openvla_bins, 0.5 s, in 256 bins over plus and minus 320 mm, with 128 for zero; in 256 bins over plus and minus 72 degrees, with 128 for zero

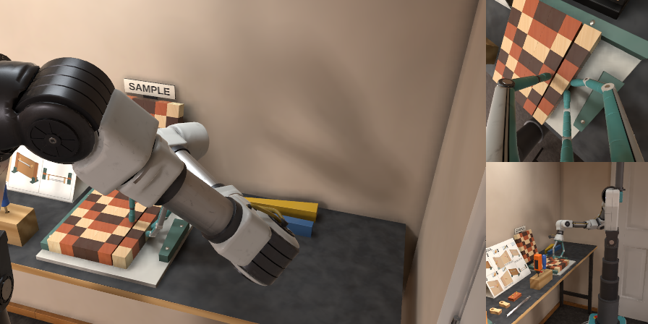R -236 163 1311, -39 72 57, 87 49 -1, 38, tips 0 -44 200, 13 8 200, -14 8 200. Base. Camera 878, 2 -85 -53

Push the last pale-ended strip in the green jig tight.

134 129 127 128 128 128 54 128 128 128 128 128 128 128 128 128 128 128 128
